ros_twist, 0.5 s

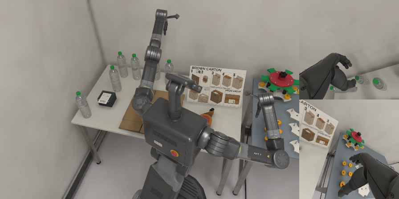R 485 -304 1079, -1 0 -100, 100 0 -1, 96, tips 15 -12 123, 21 106 124, 4 106 125, -13 107 122, -28 104 102. L 665 505 1278, 5 3 -100, -84 -55 -6, 42, tips 15 -18 124, 24 -75 125, 7 -75 125, -10 -40 66, -22 -39 60. Base. Camera -627 -398 2228, 52 45 -73, 59 -80 -7

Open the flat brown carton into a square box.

right_twist: {linear: {x: -0.007, y: 0.004, z: 0.004}, angular: {x: 0.00, y: 0.00, z: 0.00}}
right_gripper: {position: 0.096}
right_thumb: {thumb_x: 0.000, thumb_y: 0.000, thumb_z: 0.000}
right_index: {index_x: 0.000, index_y: 0.000, index_z: 0.000}
right_middle: {middle_x: 0.000, middle_y: 0.000, middle_z: 0.000}
right_ring: {ring_x: 0.000, ring_y: 0.000, ring_z: 0.000}
right_little: {little_x: 0.000, little_y: 0.000, little_z: 0.000}
left_twist: {linear: {x: -0.006, y: 0.006, z: 0.003}, angular: {x: 0.00, y: 0.00, z: 0.00}}
left_gripper: {position: 0.042}
left_thumb: {thumb_x: 0.000, thumb_y: 0.000, thumb_z: 0.000}
left_index: {index_x: 0.000, index_y: 0.000, index_z: 0.000}
left_middle: {middle_x: 0.000, middle_y: 0.000, middle_z: 0.000}
left_ring: {ring_x: 0.000, ring_y: 0.000, ring_z: 0.000}
left_little: {little_x: 0.000, little_y: 0.000, little_z: 0.000}
cmd_vel: {linear: {x: -0.166, y: 0.015}, angular: {z: 0.406}}
